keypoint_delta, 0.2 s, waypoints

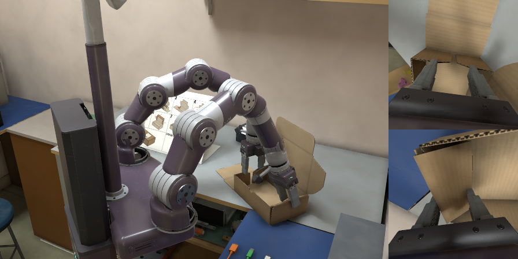R 325 808 1099, 33 94 -9, -44 23 87, 55. L 221 789 1278, 0 100 1, 90 0 44, 63. Camera 874, 0 44 90, 100 1 0

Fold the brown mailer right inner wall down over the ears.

R495522491514494514518493506 L497510501503500501495499498
